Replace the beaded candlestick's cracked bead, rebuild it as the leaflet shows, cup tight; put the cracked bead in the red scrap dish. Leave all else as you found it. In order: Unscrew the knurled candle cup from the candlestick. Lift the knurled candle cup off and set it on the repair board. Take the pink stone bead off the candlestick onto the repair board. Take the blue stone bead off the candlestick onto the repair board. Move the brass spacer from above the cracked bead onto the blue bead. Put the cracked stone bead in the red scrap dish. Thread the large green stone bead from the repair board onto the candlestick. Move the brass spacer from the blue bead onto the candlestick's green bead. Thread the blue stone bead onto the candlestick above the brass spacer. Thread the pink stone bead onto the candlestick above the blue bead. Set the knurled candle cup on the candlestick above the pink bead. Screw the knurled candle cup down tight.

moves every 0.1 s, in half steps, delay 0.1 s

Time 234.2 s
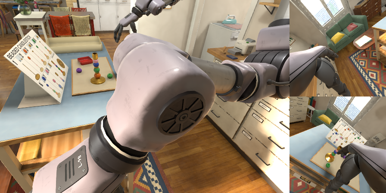C535 R484568483500600500406500465096t515488623i526605624m505606625r484606622l460602603e564506548 L486568273500600500594500535096t515512623i526395624m505394625r484394622l460398603e575535325

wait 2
Rr501490501l500498501
Rr504458494l505476507
Rr505437467l511447495
Rr504448447l512439467
Rr501477456l507461453
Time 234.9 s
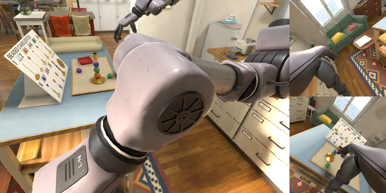C535 R484568483500600500406500465096t515488623i526605624m505606625r489551604l469562606e564506548 L486568273500600500594500535096t515512623i526395624m505394625r484394622l460398603e575535325

Rr500496478l502489465
Rr500499493l499502485
Rr500500495l500501494
R500494500e500494500 L500494500
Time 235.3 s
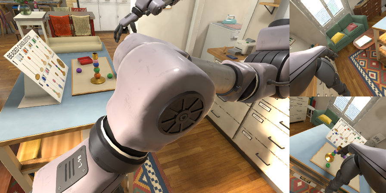C535 R484568483500600500406500465096t515488623i526605624m505606625r489539569l473538563e564506548 L486568273500600500594500535096t515512623i526395624m505394625r484394622l460398603e575535325

R500482500e500482500 L500482500e500482500
R500466500e496460504 L500464500e500466500
R500452500e481434515 L500452500e500458497
R499448501e469416523 L500448500e500456497
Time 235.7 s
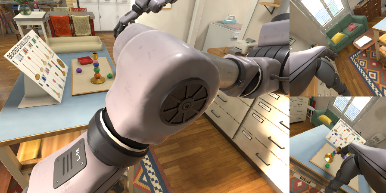C535 R484563483500600500406500465096t515488623i526605624m505606625r489540566l473538560e562497550 L486563273500600500594500535096t515512623i526395624m505394625r484394622l460398603e575529325

R500456500e486440509 L500456500e499458499
R500460500e497456503 L500460500e500460500
R501464499e508472494 L501466499e499462501
R499474501e534508474 L499476501e500464503
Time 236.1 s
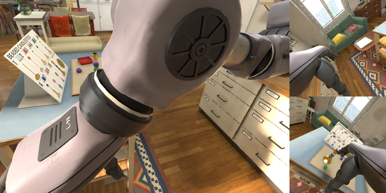C535 R484553483500600500406500465096t515488623i526605624m505606625r489540566l473538560e561486551 L486553273500600500594500535096t515512623i526395624m505394625r484394622l460398603e575520324

hold
hold
hold
hold
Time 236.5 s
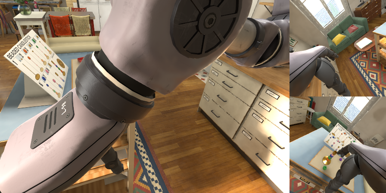C535 R483551483500600500406500465096t515488623i526605624m505606625r489540566l473538560e564489548 L486551273500600500594500535096t515512623i526395624m505394625r484394622l460398603e574518325

hold
B499499501
B497494507
R501500501 B492486515
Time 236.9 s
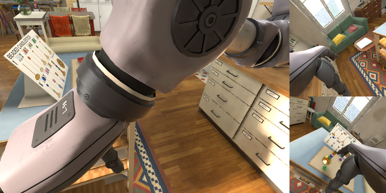C535 R483551483500600500407500464096t515488623i526605624m505606625r489540566l473538560e563489549 L487551273500600500593500536096t515512623i526395624m505394625r484394622l460398603e575518326

B487477524
B483468533
B480462540
B477456546
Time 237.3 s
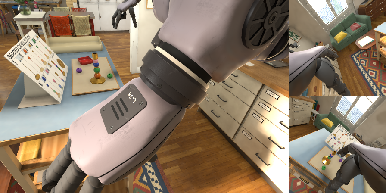C535 R480551487500600500410500456096t515488623i526605624m505606625r489540566l473538560e553488561 L503551279500600500590500544096t515512623i526395624m505394625r484394622l460398603e586518340

B474450552
B472444558
B472442560
B471440562
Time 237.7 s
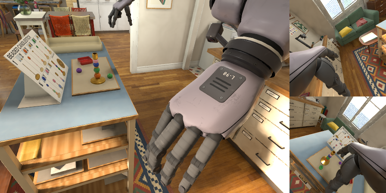C535 R473551495500600500419500441096t515488623i526605624m505606625r489540566l473538560e532488580 L532551294500600500581500559096t515512623i526395624m505394625r484394622l460398603e603518367

B470440562
B470440563
B470440563
B472443559
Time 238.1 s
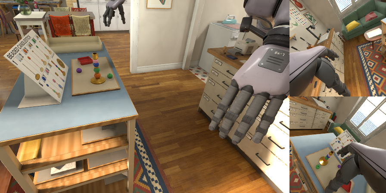C535 R463551501500600500432500427096t515488623i526605624m505606625r489540566l473538560e506488596 L560551315500600500568500573096t515512623i526395624m505394625r484394622l460398603e616518401

B474448554
B476453550
B479459543
B482467535
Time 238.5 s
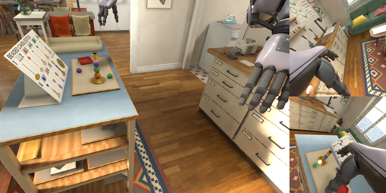C535 R455551505500600500444500417096t515488623i526605624m505606625r489540566l473538560e482488605 L579551336500600500556500583096t515512623i526395624m505394625r484394622l460398603e621518429

B486474528
B490482520
B495490511
hold
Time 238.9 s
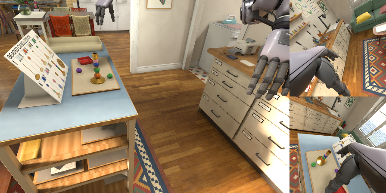C535 R451551506500600500450500414096t515488623i526605624m505606625r489540566l473538560e472488607 L586551345500600500550500586096t515512623i526395624m505394625r484394622l460398603e622518441

hold
hold
hold
hold
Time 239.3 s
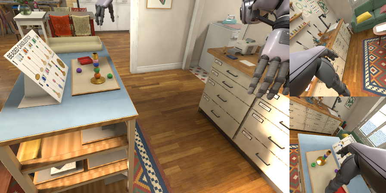C535 R452551505500600500450500414096t515488623i526605624m505606625r489540566l473538560e472488607 L586551345500600500550500586096t515512623i526395624m505394625r484394622l460398603e622518441

hold
R495506491500506500500t500503501i500497501m500497500
R491514479500512500500t500506501i499494501m500493500
R490524461500520500500t500509501i499491501m500490500
R482528450500528502500t500510501i499490500m500489500
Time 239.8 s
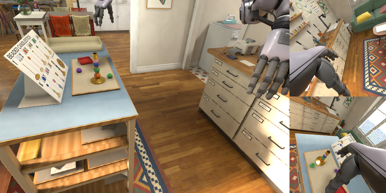C535 R450552503500600500446500416096t515490624i526602625m505603625r489540566l473538560e481500604 L586551345500600500550500586096t515512623i526395624m505394625r484394622l460398603e622518441

R481534438500538500500t500511500i499490500m500489500
R475542427500552500500t500511500i499490500m500489500
R472548419502562502500i500496500m500499500
R473550415502568502500t500510500i500495500m500494500r500500499l500500499
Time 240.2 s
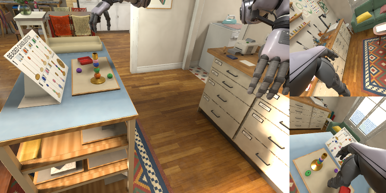C535 R446560490501600499424500435071t515504625i524589626m505589625r489540566l473538560e506527575 L586551345500600500550500586096t515512623i526395624m505394625r484394622l460398603e622518441

R474550419500572502500t499500500i500501500m500499500r500499500
R476550431500570502500t500502500i500497500m500495500r500499500
R482546446503560504500t501510499i500495499m500495499r500500499
R487536470503544504500t502530495i499485499m500486498r500501498l500500498
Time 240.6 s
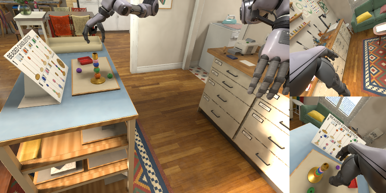C535 R440572472501600500401501487061t515509625i524586626m505585625r489539566l473538559e515532536 L586551345500600500550500586096t515512623i526395624m505394625r484394622l460398603e622518441

R492524489500526502500t500499500i500501500m500499500r500501500l500500501
R496514499t499493501i500500501m500500501r500500501l500500501
R498504500500502502500t499483502i501506500m500507501
hold
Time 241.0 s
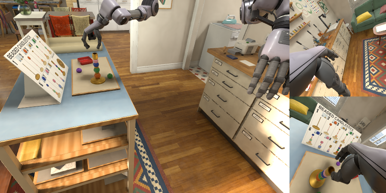C535 R439577469500600500400500503050t515516624i524581626m505580625r489540566l473538559e515532532 L586551345500600500550500586096t515512623i526395624m505394625r484394622l460398603e622518441

Rt500496500
hold
R500502500500508500500t500506500i500496500m500496500
R500506502500522500500t500505500i499495500m500495500
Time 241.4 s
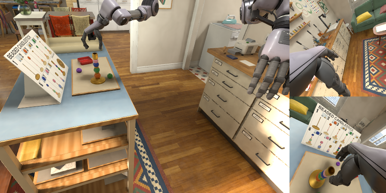C535 R439577469500600500400500504058t515511625i524583625m505583625r489540566l473538559e515532531 L586551345500600500550500586096t515512623i526395624m505394625r484394622l460398603e622518441

R500510500500542500500t500505500m500495500
R500516502500564500500t500504500i500495500m500495500
R500518500500578500500t501511499i500495500m500495499r500500499l500500499
R500520500500584500500t500500499i500499500m500499500r500500501l500499500
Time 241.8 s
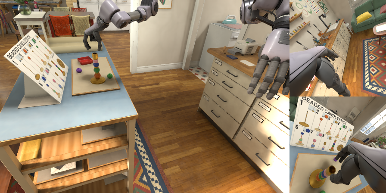C535 R439580469500600500409500541045t515517625i523577625m505577625r489540566l473538559e511530522 L586551345500600500550500586096t515512623i526395624m505394625r484394622l460398603e622518441

R500524500500580500500t500504499i500497500m500497500r500500501l500499500
R500530502502574500500t499496500i500501500m500500501r500500501l500500501
R500532502502552500500
R500528500500522500500t500498501i500501500m500501500
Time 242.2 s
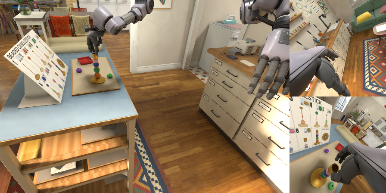C535 R439585469500600500445500584040t515520624i523575625m505575625r489540566l473537560e503524510 L586551345500600500550500586096t515512623i526395624m505394625r484394622l460398603e622518441

R500520502
R500510500
hold
hold
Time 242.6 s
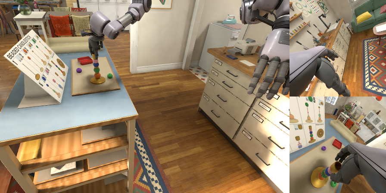C535 R439589469500600500450500586042t515518625i523575625m505575625r489540566l473537560e502524510 L586551345500600500550500586096t515512623i526395624m505394625r484394622l460398603e622518441

hold
Rt500505500i500497500m500497500
Rt500508500i499493500m500493500
Rt500511500i499491500m500490500
Rt500505500i499489500m500489500
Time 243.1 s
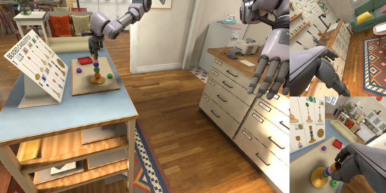C535 R439589469500600500450500586032t515524625i523571625m505571625r489540566l473537560e502524510 L586551345500600500550500586096t515512623i526395624m505394625r484394622l460398603e622518441

Rt500500499i500495500m500495500
Rt500503499i500499500m500500499
Rt501514497i500497499m500497498r500500498l500500498
Rt502523494i499492498m500493497r500500497
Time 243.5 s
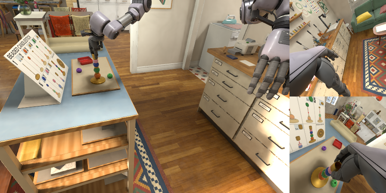C535 R439589469500600500450500586025t515526625i522566626m505565625r489540566l473538560e502524510 L586551345500600500550500586096t515512623i526395624m505394625r484394622l460398603e622518441

Rt503528491i499488496m500489496l500500497
Rr500500497
R498500502500496500500i499487496m500488496r500500497l500500498
R500502502500484500500l500500498
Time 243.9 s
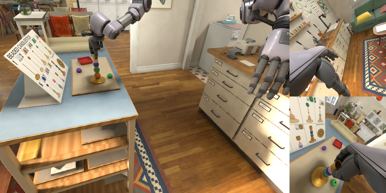C535 R439589469500600500449500586022t514528624i522565625m505564625r489540562l473538557e502524510 L586551345500600500550500586096t515512623i526395624m505394625r484394622l460398603e622518441

R500502502500470500500r500500497l500500498
R500502502500456498500m500489495l500500498
R500502500500442500500t502527490r500501497l500501498
R500502500500428500500
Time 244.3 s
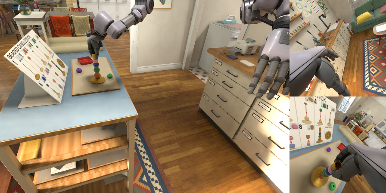C535 R439589469500600500424500566021t515528624i522565625m505563625r489540559l473538554e508528517 L586551345500600500550500586096t515512623i526395624m505394625r484394622l460398603e622518441

R500502500500412500500t502527491r500501498l500501498
R500504502498398500500
R500502502498388500500r500501498l500501498
R500502502498386500500
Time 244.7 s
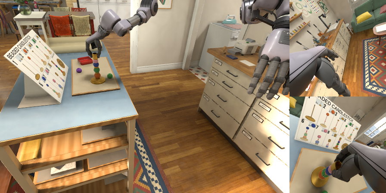C535 R439589469501600500400501498021t515528624i522565625m505563624r488541557l473539552e514532534 L586551345500600500550500586096t515512623i526395624m505394625r484394622l460398603e622517441

R500502502498382500500
R500502502498386500500
R500502502498384500500
R500502502498384500500
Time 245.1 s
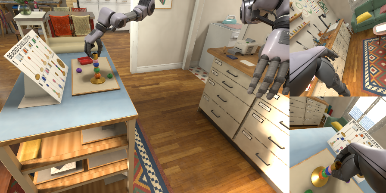C535 R439589469500600501437501422021t515528625i522565625m505563624r488542556l472539551e506532550 L586551345500600500550500586096t515512623i526395624m505394625r484394622l460398603e622517441

R500502502498384498500
R500502502500384498500
R500502502500382498500
R500502502499384496500
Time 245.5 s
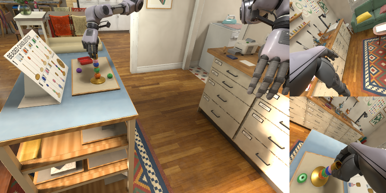C535 R439589469499600501519501402021t516528624i522565625m505564624r488542556l472539551e485527552 L586551345500600500550500586096t515512623i526395624m505394625r484394622l460398603e622518441

R498502502499386496500
R498502502500384498500
R500502502500384498500t501525491r500501500l500501500
R500502502502382498500
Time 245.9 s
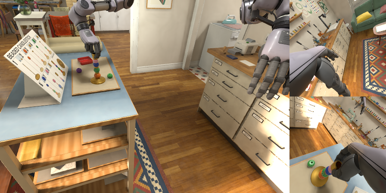C535 R439589469499600499587500451021t516529624i522566626m505564625r488542556l472540551e474521531 L586551345500600500550500586096t515512623i526395624m505394625r484394622l460398603e622518441

R500502502502386500500
R500502502502384500500
R500502502504400499500
R502500502504420499500
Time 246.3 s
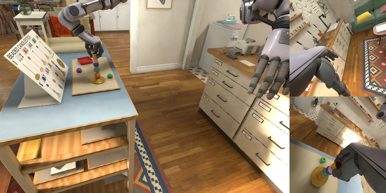C535 R439589469500600498598500522021t515529624i522566626m505565625r488543556l472540551e472512510 L586551345500600500550500586096t515512623i526395624m505394625r484394622l460398603e622518441

R502500502502446502500
R502502502502478502500
hold
hold
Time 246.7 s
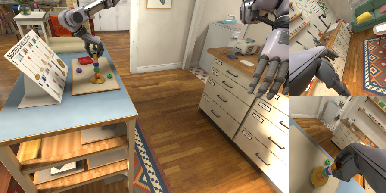C535 R439589469500600499586500551021t514529624i522566625m505565625r488543556l472540551e474506498 L586551345500600500550500586096t515512623i526395624m505394625r484394622l460398603e622518441

hold
R500500502t501513497i499493498m500493498
Rt500501500i500500501m500499500
R500500502t500499500i500501500m500501500
R500498502500504500500
R500498500500524500500t500500499i500501499m500501499
R502498498500548500500i500502500m500501500
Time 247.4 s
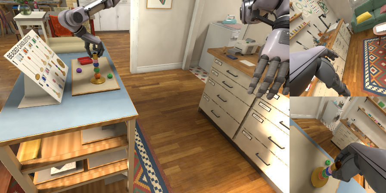C535 R439589469500600500588500548026t514526625i522567626m505566625r488543556l472540551e474507500 L586551345500600500550500586096t515512623i526395624m505394625r484394622l460398603e622518441

R500500500500578500500t500496500i500505500m500505500
R500502502500598500500t501493500i501506500m500507500r500498505l500498504
R500500502498608498500t501494500i500504500m500505500r500497506l501498505
R500498500498612498500t501498500r500498508l501498506
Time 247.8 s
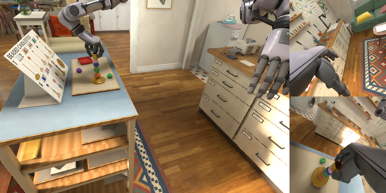C535 R439589469499600501599501488036t515521624i523572625m505572625r488542558l473539553e473517520 L586551345500600500550500586096t515512623i526395624m505394625r484394622l460398603e622518441

R500500502498610498500l500499504
R502500500498610498500t500501500r500500504l500500503
R504500499498610500500l500500502
R502500500496610501500
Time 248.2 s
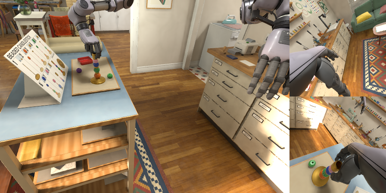C535 R439589470500600502558502418037t515521624i523573626m505573625r489540565l473538559e479525546 L586551345500600500550500586096t515512623i526395624m505394625r484394622l460398603e622517441

R502500500496610501500
R502498498498608500500
R502498498498612502500
R502500498498610502500
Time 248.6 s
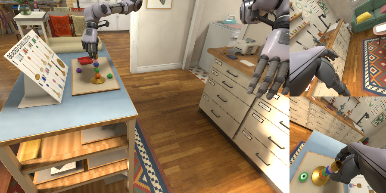C535 R439589470501600501489501401037t515521624i523573626m505573625r489540566l473538559e491529554 L586551345500600500550500586096t515512623i526395624m505394625r484394622l460398603e622517441

R502500498498610502500
R501498496501610504500
R501498496503612504500
R501500496502610502500
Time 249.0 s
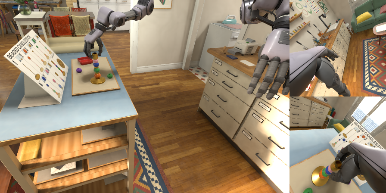C535 R439589470502600500419501441037t515521624i523573626m505573625r489540566l473538559e510533547 L586551345500600500550500586096t515512623i526395624m505394625r484394622l460398603e622518441

R501500496500608502500
R500498498503610504500
R499498496502612502500
R499498496502612502500
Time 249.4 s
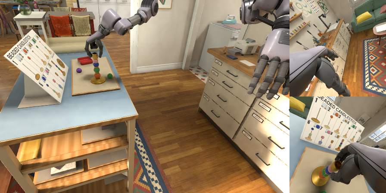C535 R440589470501600499405501530037t515521624i523573626m505573625r489540566l473538559e512530525 L586551345500600500550500586096t515512623i526395624m505394625r484394622l460398603e622518441

R500498498504610499500
R500498498502610500500
R498496498502610500500
R500496500502606498500
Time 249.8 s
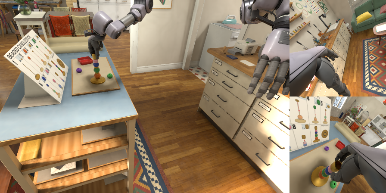C535 R439589469500600498457501590037t515521624i523573626m505573625r489540566l473538559e499522507 L586551345500600500550500586096t515512623i526395624m505394625r484394622l460398603e622518441

R500496498502590498500
R500496500504564497500
R500498500502536498500
hold
